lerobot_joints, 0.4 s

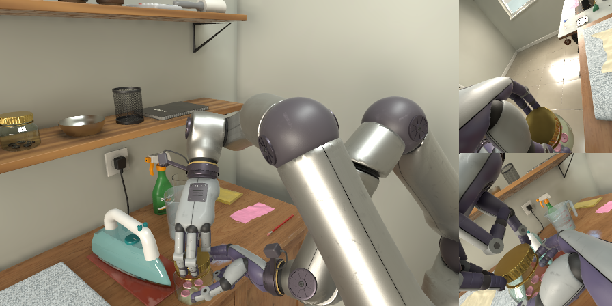R joints -61 52 116 64 -65 44, 444 171 145, 63 69 -37, 74 -68 0, 71, tips 17 6 137, 26 94 138, 5 94 138, -11 28 70. L joints -30 36 87 -29 103 164, 446 178 202, 0 -1 -100, 56 -83 1, 60, tips 17 -12 137, 26 -88 138, 5 -88 138, -11 -28 71. Camera 61 556 603, 58 -74 -33, -79 -61 0
{"right_j1.pos": -61.3, "right_j2.pos": 52.1, "right_j3.pos": 115.6, "right_j4.pos": 63.7, "right_j5.pos": -65.3, "right_j6.pos": 44.0, "right_grip.pos": 67, "right_thumb_x.pos": 16.5, "right_thumb_y.pos": 6.4, "right_thumb_z.pos": 137.1, "right_index_x.pos": 26.4, "right_index_y.pos": 93.5, "right_index_z.pos": 138.0, "right_middle_x.pos": 5.5, "right_middle_y.pos": 93.7, "right_middle_z.pos": 137.7, "right_ring_x.pos": -11.0, "right_ring_y.pos": 28.0, "right_ring_z.pos": 70.5, "left_j1.pos": -30.0, "left_j2.pos": 36.5, "left_j3.pos": 87.0, "left_j4.pos": -28.9, "left_j5.pos": 103.1, "left_j6.pos": 163.5, "left_grip.pos": 57, "left_thumb_x.pos": 16.5, "left_thumb_y.pos": -12.0, "left_thumb_z.pos": 136.6, "left_index_x.pos": 25.9, "left_index_y.pos": -88.3, "left_index_z.pos": 138.0, "left_middle_x.pos": 5.5, "left_middle_y.pos": -88.2, "left_middle_z.pos": 137.7, "left_ring_x.pos": -11.0, "left_ring_y.pos": -28.0, "left_ring_z.pos": 70.5}

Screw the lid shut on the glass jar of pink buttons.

{"right_j1.pos": -61.3, "right_j2.pos": 52.1, "right_j3.pos": 115.6, "right_j4.pos": 63.7, "right_j5.pos": -65.3, "right_j6.pos": 44.0, "right_grip.pos": 53, "right_thumb_x.pos": 18.8, "right_thumb_y.pos": 40.3, "right_thumb_z.pos": 133.0, "right_index_x.pos": 25.4, "right_index_y.pos": 76.0, "right_index_z.pos": 136.8, "right_middle_x.pos": 5.5, "right_middle_y.pos": 77.2, "right_middle_z.pos": 134.7, "right_ring_x.pos": -11.0, "right_ring_y.pos": 28.2, "right_ring_z.pos": 70.0, "left_j1.pos": -29.8, "left_j2.pos": 36.7, "left_j3.pos": 88.0, "left_j4.pos": -28.9, "left_j5.pos": 101.9, "left_j6.pos": 164.0, "left_grip.pos": 43, "left_thumb_x.pos": 18.2, "left_thumb_y.pos": -45.0, "left_thumb_z.pos": 129.7, "left_index_x.pos": 24.9, "left_index_y.pos": -71.0, "left_index_z.pos": 135.0, "left_middle_x.pos": 5.5, "left_middle_y.pos": -70.7, "left_middle_z.pos": 132.9, "left_ring_x.pos": -10.9, "left_ring_y.pos": -28.3, "left_ring_z.pos": 70.2}
